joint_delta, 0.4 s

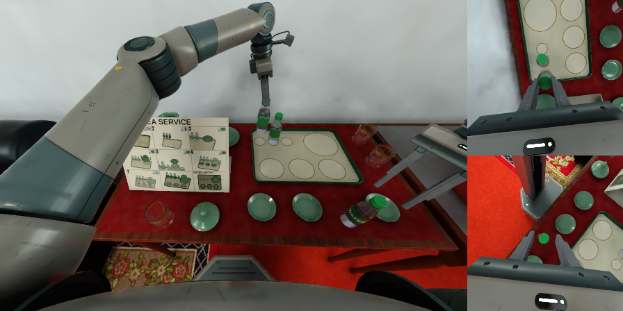R joints 90 93 -76 130 -58 98 -79, 313 -431 217, -20 35 -92, 87 50 0, 56. L joints 99 -4 -87 49 -77 87 -37, 713 -155 244, -1 -21 -98, -100 2 1, 32. Torso joints 649. Base. Head 0 50. Camera 132 -30 592, 64 2 -77, 0 -100 -2

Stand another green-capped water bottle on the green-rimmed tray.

R500501500500500500499500 L469505487512483466512494 B500500500
